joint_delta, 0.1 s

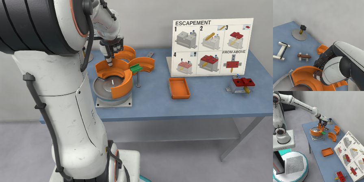R joints -4 2 122 5 24 -24, 600 67 1003, -1 -2 -100, 98 21 -2, 0, tips 21 56 177, 34 75 178, 9 76 178, -14 60 79, -31 59 72. Torso joints 522. Base. Camera -69 -130 1538, 67 7 -74, 8 -100 -1

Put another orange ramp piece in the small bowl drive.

R500501504503496499500t503525490i497487495m499490495r500500500l501500500 B500500500
